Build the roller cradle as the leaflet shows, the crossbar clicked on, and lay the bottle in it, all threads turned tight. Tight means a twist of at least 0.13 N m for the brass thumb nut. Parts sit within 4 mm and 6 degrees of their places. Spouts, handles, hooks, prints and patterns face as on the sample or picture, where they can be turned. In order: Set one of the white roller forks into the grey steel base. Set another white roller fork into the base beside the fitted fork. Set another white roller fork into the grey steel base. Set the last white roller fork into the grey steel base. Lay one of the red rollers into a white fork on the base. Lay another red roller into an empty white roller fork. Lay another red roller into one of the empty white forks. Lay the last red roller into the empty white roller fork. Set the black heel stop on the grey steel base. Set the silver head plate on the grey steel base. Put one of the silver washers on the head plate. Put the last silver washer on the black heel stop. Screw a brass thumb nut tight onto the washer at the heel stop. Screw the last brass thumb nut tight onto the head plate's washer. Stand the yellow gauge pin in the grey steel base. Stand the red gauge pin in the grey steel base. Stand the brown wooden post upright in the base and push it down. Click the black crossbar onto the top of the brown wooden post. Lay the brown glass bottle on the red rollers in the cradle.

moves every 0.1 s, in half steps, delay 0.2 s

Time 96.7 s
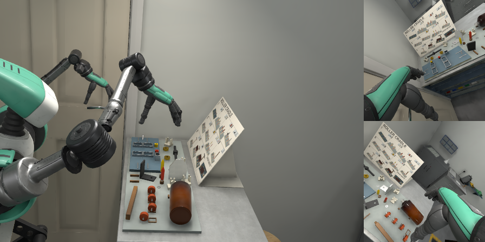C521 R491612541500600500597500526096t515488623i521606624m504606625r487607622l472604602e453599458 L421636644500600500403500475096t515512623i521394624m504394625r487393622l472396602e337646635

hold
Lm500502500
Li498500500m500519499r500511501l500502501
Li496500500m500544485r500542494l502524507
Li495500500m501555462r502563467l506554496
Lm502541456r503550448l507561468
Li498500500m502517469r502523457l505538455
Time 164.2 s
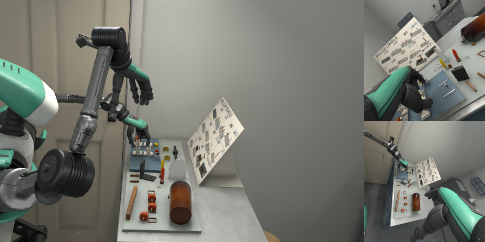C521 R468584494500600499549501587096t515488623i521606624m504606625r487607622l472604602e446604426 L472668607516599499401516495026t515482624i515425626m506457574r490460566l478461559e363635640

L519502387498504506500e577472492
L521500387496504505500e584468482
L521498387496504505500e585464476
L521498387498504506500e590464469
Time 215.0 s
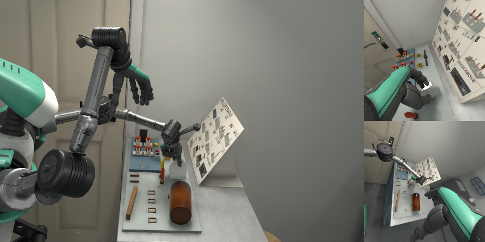C521 R468584494500600499549501587096t515488623i521606624m504606625r487607622l472604602e446604427 L513672589530595507528498404022t515472624i524435626m506435625r490460566l479461560e430628597

Lt500495500i500506500m500505500
hold
Li500506500m500505500
Lt500496500i500506500m500505500
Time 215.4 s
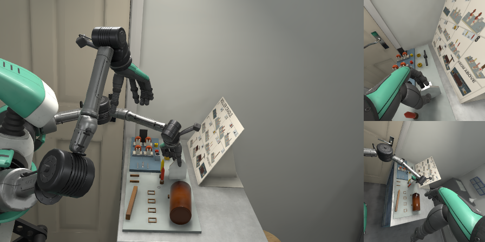C521 R468584494500600499549501587096t515488623i521606624m504606625r487607622l472604602e446604427 L513672589529595507528498404015t515468624i524439626m506438625r490460566l479461560e430628597

Lt500496500i500506500m500505500
Lt500496500i500507499m500505500
Lt500496500m500505500
Lt500501500i499501499m500505500
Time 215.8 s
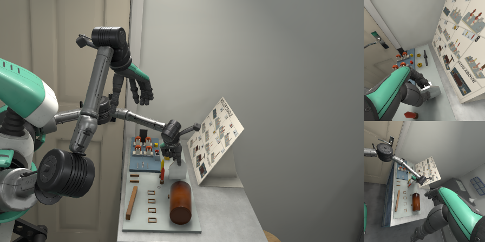C521 R468584494500600499549501587096t515488623i521606624m504606625r487607622l472604602e446604427 L513672589529595507528498404004t515464624i524446626m506444625r490460566l479461560e430628597

Lt501491497i498505498m500503498r500500499
Lt503474489i496513495m499510494r500500497l500500498
Lt506460478i495520491m498516489
Lt506458475i495521489m498519488r500500497l501500497
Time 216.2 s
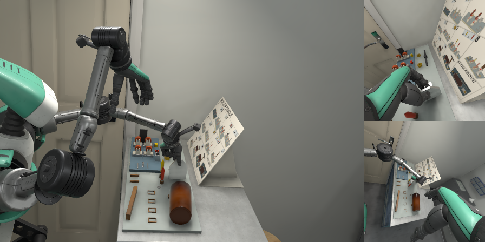C521 R468584494500600499549501587096t515488623i521606624m504606625r487607622l472604602e446604427 L513672589529595507528498404001t515463624i523448625m506447625r490460565l479461559e430628597

Li495522488r500500497
Lm497520488l501499497
Lr500500497
Lt507459475i495521489l500500498
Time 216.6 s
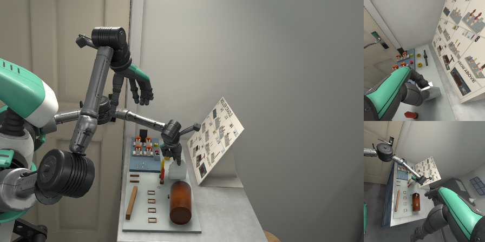C521 R468584494500600499549501587096t515488623i521606624m504606625r487607622l472604602e446604427 L513672589530595507528498404000t514462624i523449625m507447625r491460561l479461556e430628597

Lm498520487r499500497l500500498
L500492500
L500482500
L500460500r500499498l500499498e497476495
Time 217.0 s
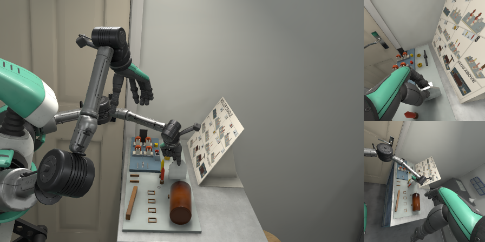C521 R468584494500600499549501587096t515488623i521606624m504606625r487607622l472604602e446604427 L513672589529595507528499404000t514462624i523448625m506447625r490460558l479460553e430628597

L498434501e496466493
L493410504500504500500e490458497
L485398508500510500500e479448509
L473406515500518500500t507459476r500498499l500499499e461442529
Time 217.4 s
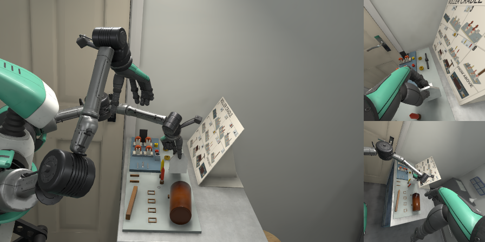C521 R469584494500600499549501587096t515488623i521606624m504606625r487607622l472604602e446604427 L513660590529595507527498404000t514462623i523448625m506447625r490459557l479459551e429622596

L458426524502528501500e446448554
L453452529502534501500
L454478531500538500500
L460492526500538500500
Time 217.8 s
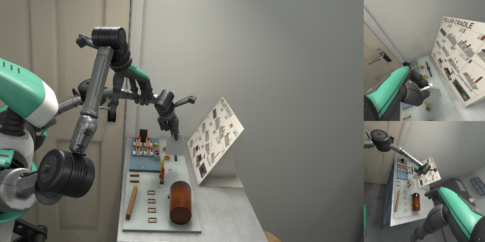C521 R468584494500600499549501587096t515488623i521606624m504606625r487607622l472604602e446604426 L505644594530595502509499400000t514462624i523448625m506447625r490457556l478458550e419612606

L468498520499538502500
L473498515499538502500
L478498513499540502500
L480498513500540500500
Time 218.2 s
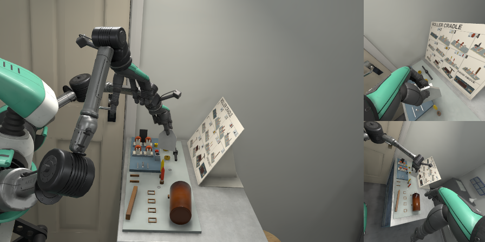C521 R468584494500600499549501587096t515488623i521606624m504606625r487607622l472604602e446604427 L498643598530595493481499402000t514462624i523448625m506447625r490457556l478458550e408613620

L482500512500538500500
L482500512500538500500
L485498510500538500500
L485498510500538500500
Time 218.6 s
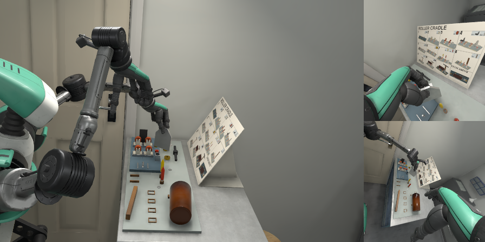C521 R468584494500600499549501587096t515488623i521606624m504606625r487607622l472604602e446604427 L495644601527595486454499411000t514462624i523448625m506447625r490457556l478458550e398617628

L487498509498538499500
L487500509498538499500
L487500509500540500500
L489498509500540500500
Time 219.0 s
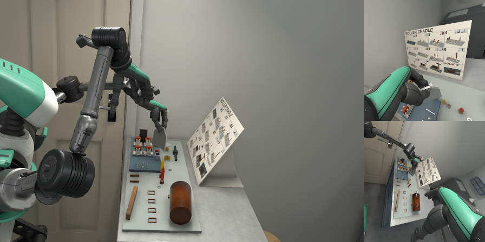C521 R468584494500600499549501587096t515488623i521606624m504606625r487607622l472604602e446604427 L492644602522595478431499427000t514462624i523448625m506447625r490457556l478458550e391621633

L489498509500538500500
L490498508500538500500
L490498508500538500500
L490498508498538499500
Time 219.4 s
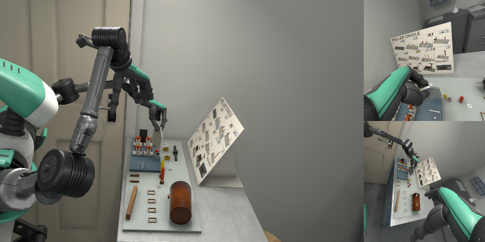C521 R468584494500600499549501587096t515488623i521606624m504606625r487607622l472604602e446604427 L489643604515595473414500450000t514462624i523448625m506447625r490457556l478458550e386625635

L490500508498538499500
L492500506500540500500
L492498506500540500500e497504503
L492498506500538500500
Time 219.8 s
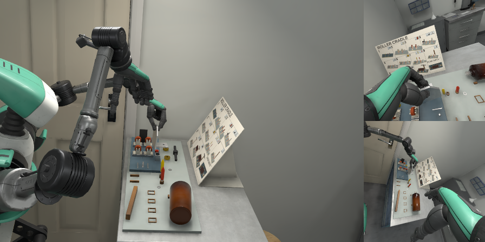C521 R468584495500600499549501587096t515488623i521606624m504606625r487607622l472604602e446604427 L487644605507595470403500476000t514462624i523448625m506447625r490457556l478458550e383628637

L490498506500538500500
L491500504500538500500
L493498504500540500500
L493500504500540500500
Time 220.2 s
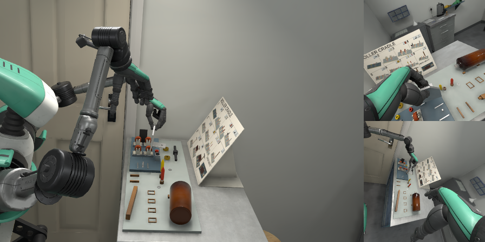C521 R468584494500600499549501587096t515488623i521606624m504606625r487607622l472604602e446604426 L485643607499595469400500503000t514462624i523448625m506447625r490457556l478458550e384629637

L493500504500538500500
L492502506500538500500
L493500504500540500500e521496491
L493502504500538500500
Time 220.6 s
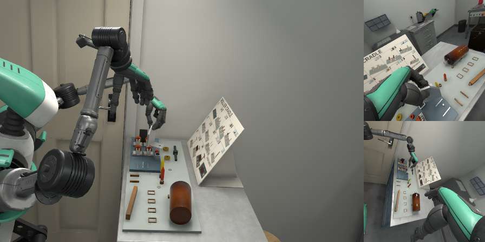C521 R468584494500600499549501587096t515488623i521606624m504606625r487607622l472604602e446604426 L483644608490595470405500531000t514462624i523448625m506447625r490457556l478458550e389630635

L491502504500538500500
L491502504499538502500
L493504504499540502500
L493504504500540500500
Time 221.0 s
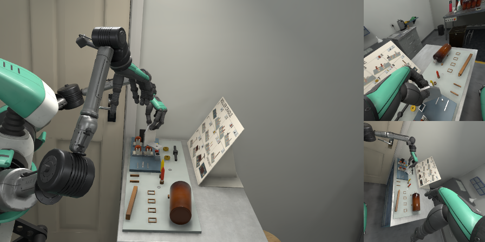C521 R468584494500600499549501587096t515488623i521606624m504606625r487607622l472604602e446604427 L481645609483595474417500556000t514462624i523448625m506447625r490457556l478458550e394629633

L491506504500538500500
L491508504499538502500e532492480
L491510504499538502500e535490478
L491510502500538500500e537494479
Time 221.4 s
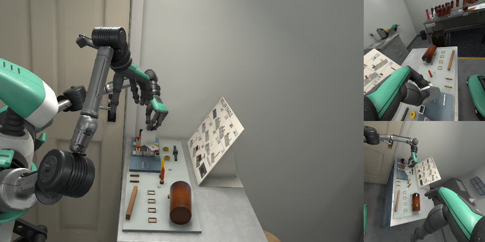C521 R468584495500600499549501587096t515488623i521606624m504606625r487607622l472604602e446604427 L480646610476595479436501577000t514462624i523448625m506447625r490457556l478458550e401629629

L491514502500538500500e533500478
L491520504500540500500e535502477
L491526504499540502500e532504474
L493534502499534502500
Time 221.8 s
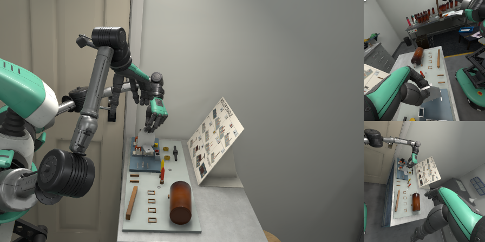C521 R468584494500600499549501587096t515488623i521606624m504606625r487607622l472604602e446604427 L478649611471595487461501592000t514462624i523448625m506447625r490457556l478458550e408628624

L495542503500526500500
L496544501500518500500
L496536501
L498522499
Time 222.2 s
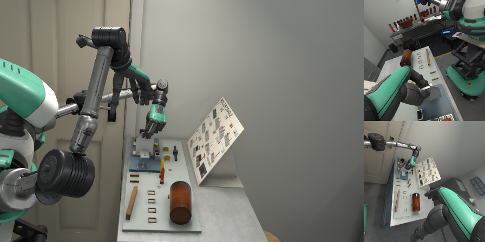C521 R468584494500600499549501587096t515488623i521606624m504606625r487607622l472604602e446604427 L476658612469595492480501598000t514462624i523448625m506447625r490457556l478458550e412631622

L498508499500500500500
Lt506460477
L500498500
hold
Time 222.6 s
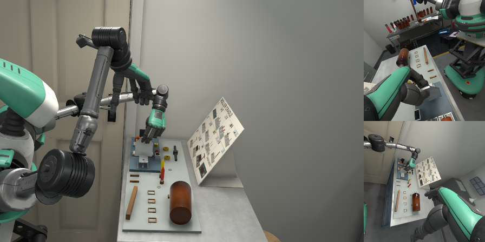C521 R468584494500600499549501587096t515488623i521606624m504606625r487607622l472604602e446604427 L476661612469595493481501598000t514462624i523448625m506447625r490457556l478458550e412633622

hold
hold
L498498499498500499500
L500498500494502500500
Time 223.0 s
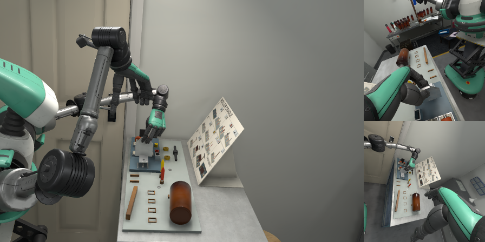C521 R468584495500600499549501587096t515488623i521606624m504606625r487607622l472604602e446604427 L476661612469595493481501598000t514462624i523448625m506447625r490457556l478458550e412633622

L500498500491502502500
L500500500
L500500500496500501500
L500498500498500499500
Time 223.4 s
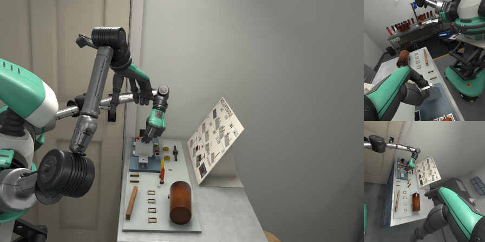C521 R468584494500600499549501587096t515488623i521606624m504606625r487607622l472604602e446604427 L476661612468594489482505598000t514462624i523448625m506447625r490457556l478458550e413634621

hold
hold
hold
hold
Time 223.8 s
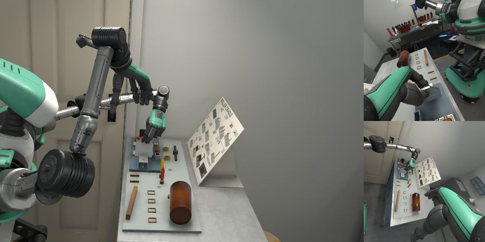C521 R468584494500600499549501587096t515488623i521606624m504606625r487607622l472604602e446604427 L476661612468594488482506598000t514462624i523448625m506447625r490457556l478458550e413634621

hold
L498498499
hold
hold
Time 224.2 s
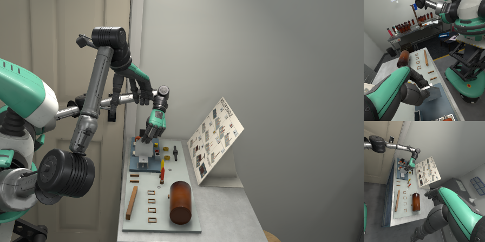C521 R468584494500600499549501587096t515488623i521606624m504606625r487607622l472604602e446604427 L476661612468594488482506598000t514462624i523448625m506447625r490457556l478458550e413634621

hold
L498502499
L498506499
L498512501498500499500
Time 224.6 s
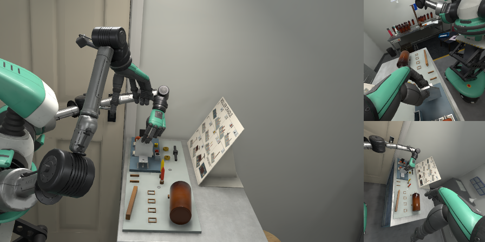C521 R468584494500600499549501587096t515488623i521606624m504606625r487607622l472604602e446604427 L476662612468594488482506598000t514462624i523448625m506447625r490457556l478458550e413634621

L500516500
L500520500
L498522499
L498520499
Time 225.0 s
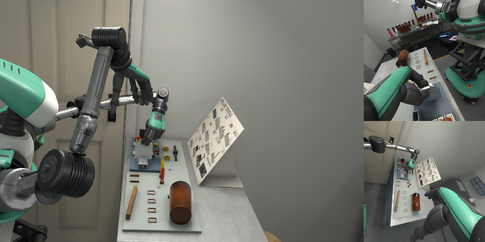C521 R468584494500600499549501587096t515488623i521606624m504606625r487607622l472604602e446604427 L476665612468594487482507598000t514462624i523448625m506447625r490457556l478458550e413636622

L500514500
L500508500
hold
hold
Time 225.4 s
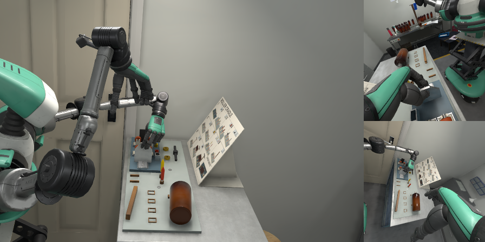C521 R468584494500600499549501587096t515488623i521606624m504606625r487607622l472604602e446604427 L476669612468594487482507598000t514462624i523448625m506447625r490457556l478458550e412637622

Lt504469485i496517492m499516490
Lt501489496i499506498m500506497
Lt500501500i500499500m500499500
Lt500501500i500499500m500499500
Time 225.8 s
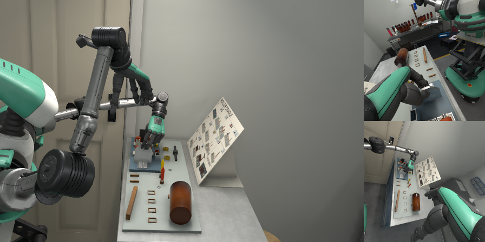C521 R468584494500600499549501587096t515488623i521606624m504606625r487607622l472604602e446604427 L476669612468594487482507598000t514462624i523448626m506447625r490457556l478458550e412637622

Lt500501500i500498500m500498500
Lt500501500i500498500m500498500
Lt500505500i500493500m500494500r500501502l500501501
Lt500507500i500491500m500493500l501503503
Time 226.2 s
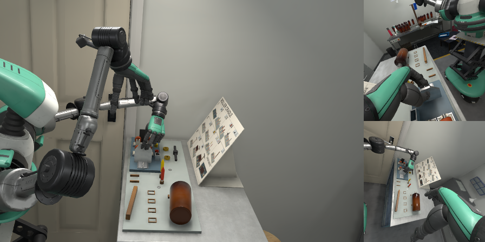C521 R468584494500600499549501587096t515488623i521606624m504606625r487607622l472604602e446604427 L476669612468594487482507598005t514465624i524445626m506444625r490457556l478458550e412637622

Lt501504500i500493500r500501505l500501504
Ll500501503
Lr500501507l500500506
Ll501501504
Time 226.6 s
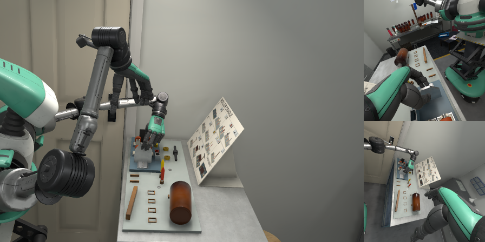C521 R468584494500600499549501587096t515488623i521606624m504606625r487607622l472604602e446604427 L476669612468594487482507598018t515470624i524437626m506437625r490459560l478460554e412637622

Lr500501503l501500504
Lr500500502
Ll500500501
hold
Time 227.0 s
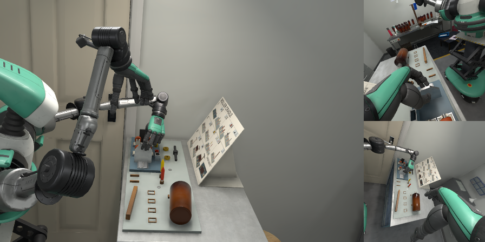C521 R468584494500600499549501587096t515488623i521606624m504606625r487607622l472604602e446604427 L476669612468594487482507598018t515470624i524437626m506437625r490460565l479461559e412637622

L500498500
L500488500
L500472500
L500448506501494498500
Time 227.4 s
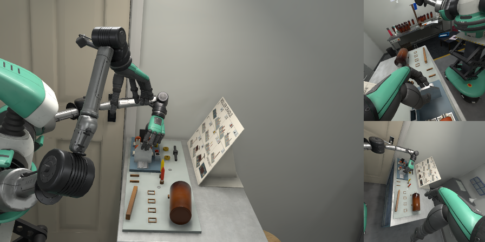C521 R468584494500600499549501587096t515488623i521606624m504606625r487607622l472604602e446604427 L476668612468594487482507598018t515470624i524437626m506437625r490459566l479461560e412637622

L502430515504486495500e493462502
L503424528505476491500
L504428538507468489500
L507434543508464488500
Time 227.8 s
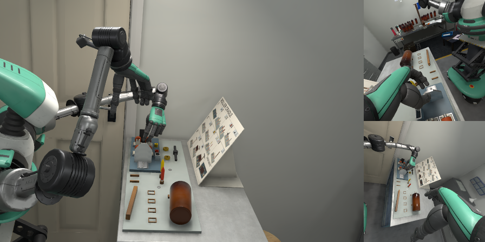C521 R468584494500600499549501587096t515488623i521606624m504606625r487607622l472604602e446604427 L477655615473595486473506596018t515470624i524437626m506437625r490459566l479461560e411631623

L509438544508462488500
L507440541509462488500
L507440541511462489500
L507440541511462489500
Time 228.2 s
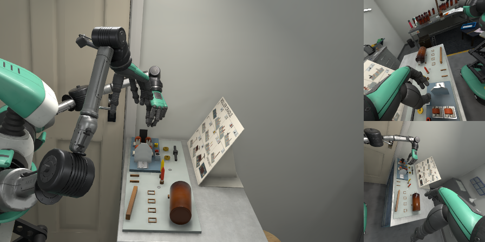C521 R468584495500600499549501587096t515488623i521606624m504606625r487607622l472604602e446604427 L479642624485598486449505586018t515470624i524437626m506437625r490459566l479461560e405625626

L507440541511464491500
L507440541513464491500
L510440540515464492500e487464494
L508444538512466493500e488464491
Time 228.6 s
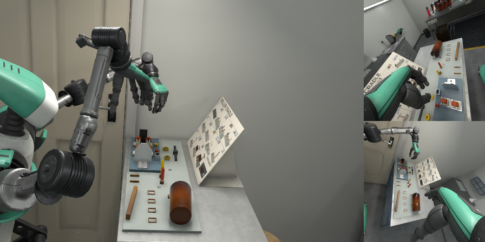C521 R468584494500600499549501587096t515488623i521606624m504606625r487607622l472604602e446604427 L482630633495599491428503569018t515470624i524437626m506437625r490459566l479461560e402620626

L506450533512470495500
L504466524509478496500
L505478514507486498500
L502490507
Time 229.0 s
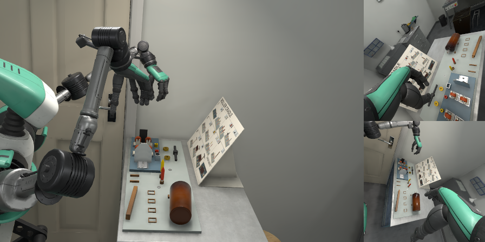C521 R468584494500600499549501587096t515488623i521606624m504606625r487607622l472604602e446604427 L483620640500600498415501552018t515470624i524437626m506437625r490459566l479461560e401613624

hold
L500500500500500500500
hold
hold
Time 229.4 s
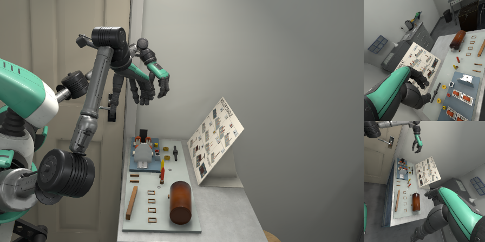C521 R468584494500600499549501587096t515488623i521606624m504606625r487607622l472604602e446604427 L484619641500600499413501550018t515470624i524437626m506437625r490459566l479461560e401612624

R499500502502500501500
R500502508505500504500
R502502517508502508500
R501504527513502514500
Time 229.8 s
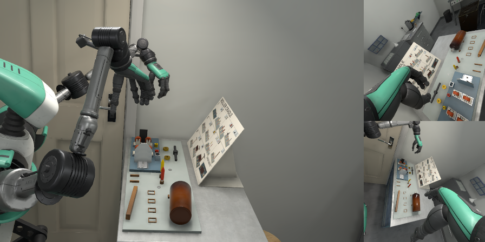C521 R468584495499600500549500587096t515488623i521606624m504606625r487607622l472604602e446604427 L484619641500600499413501550018t515470624i524437626m506437625r490459566l479461560e401612624

R500506537518502519500
R502506544522504525500
R502504552527504530500e510518501
R501502558531506538500
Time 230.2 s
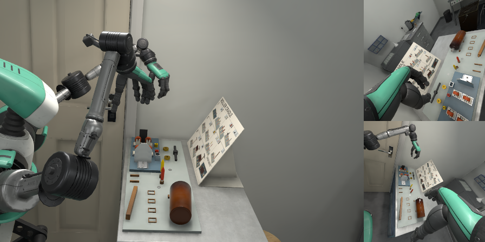C521 R468585503487598512551496586096t515488623i521606624m504606625r487607622l472604602e449607428 L484619641500600499413501550018t515470624i524437626m506437625r490459566l479461560e401612624

R500500562535508547500
R503494565537510554500
R507488566541510563500
R514480564543512572500e519538505
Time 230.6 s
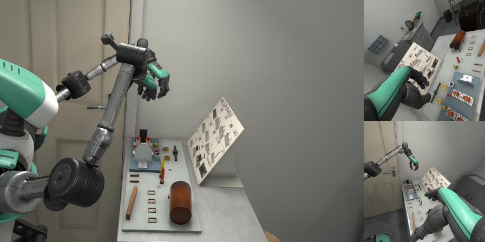C521 R468584517459583537557492582096t515488623i521606624m504606625r487607622l472604602e452612429 L484619641500600499413501550018t515470624i524437626m506437625r490459566l479461560e401612624

R523474560542514582500e517538505
R537468554541516592500 L498498499
R555468548542516603500
R577468538542516611500
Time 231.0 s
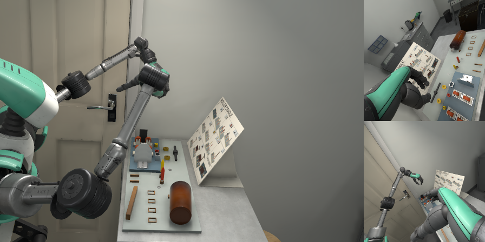C521 R472577530429534562566504575096t515488623i521606624m504606625r487607622l472604602e457620431 L484619641500600499413501550018t515470624i524437626m506437625r490459566l479461560e401612624

R603476526542514619500
R629492513543514630500e511562505
R653518501543514636500
R674552486544514643500
